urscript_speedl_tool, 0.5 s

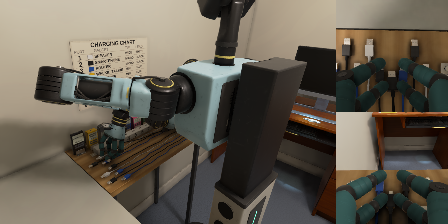R 87 549 1041, 61 40 69, 75 0 -66, 13, tips 19 -14 131, 19 14 131, -19 10 129, -19 -13 130. L -218 526 692, -28 91 -31, -76 0 65, 17, tips 19 17 131, 19 -16 131, -19 -12 130, -19 15 131. Base. Camera 579, 2 42 91, 100 -5 0

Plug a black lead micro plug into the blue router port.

speedl(in_tool([-0.001, 0.001, 0.000, 0.00, 0.00, 0.00]), a=5) # right
rq_move(226) # right
set_thumb([0.000, 0.000, 0.000]) # right
set_index([0.000, 0.000, 0.000]) # right
set_middle([0.000, 0.000, 0.000]) # right
set_ring([0.000, 0.000, 0.000]) # right
speedl(in_tool([0.029, 0.001, 0.013, 0.00, 0.00, 0.00]), a=5) # left
rq_move(217) # left
set_thumb([0.000, 0.000, 0.000]) # left
set_index([0.000, 0.000, 0.000]) # left
set_middle([0.000, 0.000, 0.000]) # left
set_ring([0.000, 0.000, 0.000]) # left
set_base([0.000, 0.000, 0.000])
